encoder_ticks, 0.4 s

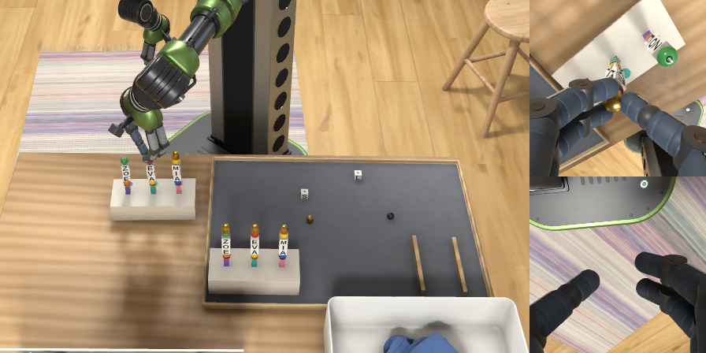R joints -20 -12 37 14 -63 10, 73 -199 641, 0 -1 -100, 100 0 0, 27, tips 0 -23 145, 12 22 147, -12 22 147. L joints 18 27 63 38 -102 75, 601 317 988, 0 1 -100, -3 -100 -1, 2, tips 0 10 145, 12 -8 146, -12 -11 147. Torso joints 819. Base. Camera 1330 1181 2102, -54 -42 -73, -63 78 2
1815,1912,2464,2209,1327,2157,27,0,-23,145,12,22,147,-12,22,147,2248,2357,2766,2481,882,2898,2,0,10,145,12,-8,146,-12,-11,147,819,0,0,2048

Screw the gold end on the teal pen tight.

1814,1910,2466,2209,1327,2158,27,0,-23,146,12,21,147,-12,21,147,2237,2402,2694,2424,781,2710,4,0,11,145,12,-10,146,-12,-13,147,819,0,0,2048
